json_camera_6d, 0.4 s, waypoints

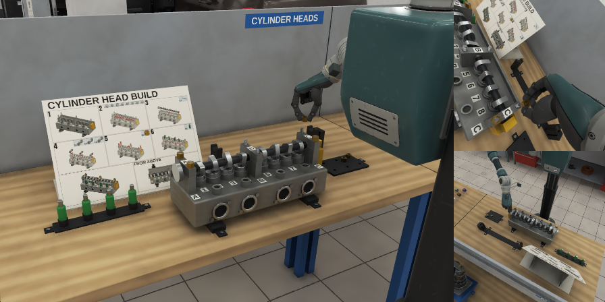R 228 -102 1267, -4 90 42, -89 -23 40, 9, tips 15 32 124, 24 58 126, 6 56 125, -10 43 56, -22 42 51. Base. Camera 640, 3 -91 -42
{"arm": {"position": [0.228, -0.102, 1.267], "rotation": [-0.462, 0.359, -0.811, -0.886, -0.229, 0.404], "gripper": 0.009, "thumb": [0.015, 0.032, 0.124], "index": [0.024, 0.058, 0.126], "middle": [0.006, 0.056, 0.125], "ring": [-0.010, 0.043, 0.056], "little": [-0.022, 0.042, 0.051]}, "base": [0.000, 0.000, 0.000]}

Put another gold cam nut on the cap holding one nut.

{"arm": {"position": [0.225, -0.095, 1.268], "rotation": [-0.455, 0.357, -0.816, -0.889, -0.224, 0.399], "gripper": 0.000, "thumb": [0.017, 0.041, 0.122], "index": [0.022, 0.049, 0.123], "middle": [0.006, 0.054, 0.125], "ring": [-0.011, 0.043, 0.055], "little": [-0.021, 0.041, 0.051]}, "base": [0.000, 0.000, 0.000]}
